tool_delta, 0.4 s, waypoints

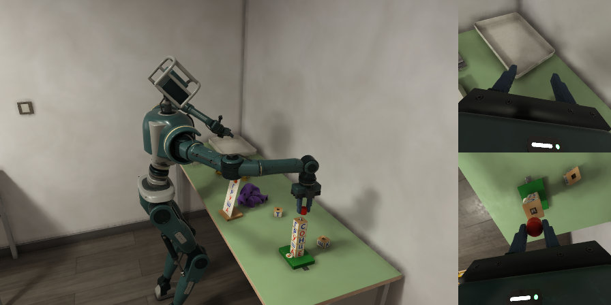R 323 749 1173, 0 100 1, 96 0 29, 31. L -1 787 2175, 37 57 73, 89 -1 -45, 70. Base. Camera 1013, 1 39 92, 100 -2 0

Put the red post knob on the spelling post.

R512501528500499500492 L500500500 B500500500
